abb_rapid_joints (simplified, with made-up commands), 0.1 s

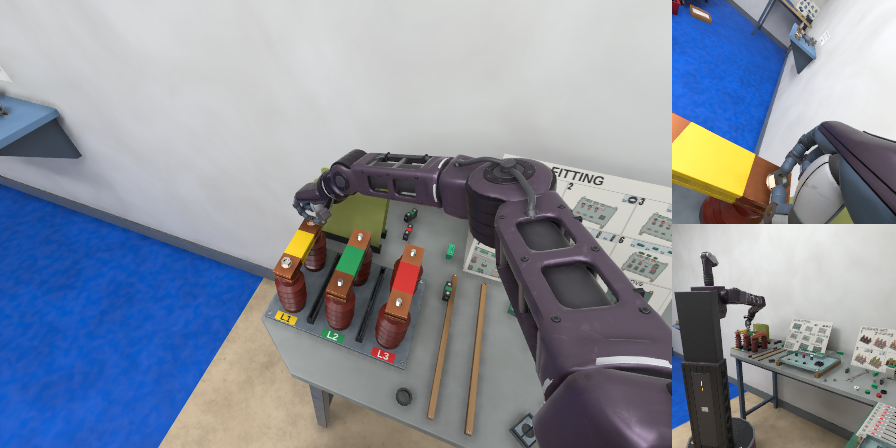R joints 80 21 -107 63 94 -31 -5, 620 -32 169, -1 0 -100, 71 71 0, 7, tips 14 24 91, 16 50 91, 5 37 53, -8 36 47, -18 35 43. Torso joints 816. Base. Head -9 49. Camera 130 -14 714, 65 -10 -75, -15 -99 0
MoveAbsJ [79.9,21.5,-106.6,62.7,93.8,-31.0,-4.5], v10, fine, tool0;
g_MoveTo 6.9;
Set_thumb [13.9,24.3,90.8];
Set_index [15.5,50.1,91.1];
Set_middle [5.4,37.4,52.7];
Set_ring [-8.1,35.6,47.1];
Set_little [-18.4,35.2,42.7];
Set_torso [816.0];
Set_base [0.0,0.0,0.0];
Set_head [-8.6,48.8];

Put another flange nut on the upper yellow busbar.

MoveAbsJ [81.7,22.4,-106.5,65.0,93.1,-32.0,-2.7], v100, fine, tool0;
g_MoveTo 0.0;
Set_thumb [15.3,30.3,87.7];
Set_index [16.3,44.4,88.5];
Set_middle [5.4,36.9,53.4];
Set_ring [-8.2,35.3,47.3];
Set_little [-18.0,34.8,43.2];
